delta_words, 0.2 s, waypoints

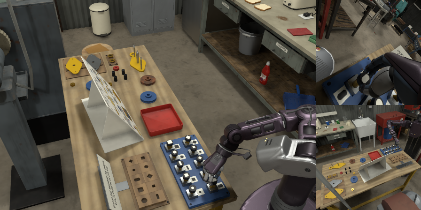R 217 951 674, 1 100 -2, -78 0 -63, 21, tips 12 21 104, 20 56 105, 6 54 105, -8 34 48, -18 34 43. Base. Camera 1843, 0 65 76, 100 -1 0

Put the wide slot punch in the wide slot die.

R down 5 ccw 1 close 15t501516496i498491498m499493498r500500500l500500500 B500499500
